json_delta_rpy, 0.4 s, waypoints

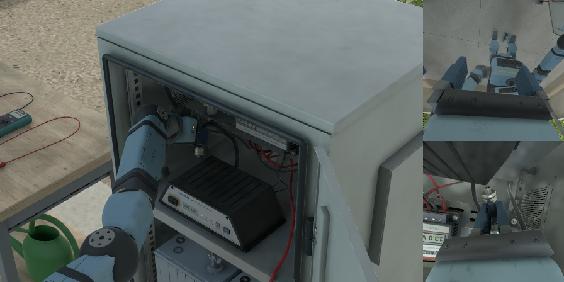R 923 6 131, 80 -3 -60, -19 93 -31, 15. L 454 238 568, 0 0 -100, 0 -100 0, 94. Camera -56 -971 1020, 61 58 -55, 68 -73 -3

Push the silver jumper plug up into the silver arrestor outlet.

{"right": {"position": {"x": -4.2, "y": -11.9, "z": 4.2}, "rotation": {"roll": -19.0, "pitch": 1.3, "yaw": 15.3}, "grip": 0.15}, "left": {"position": {"x": -1.0, "y": -0.5, "z": 0.3}}}
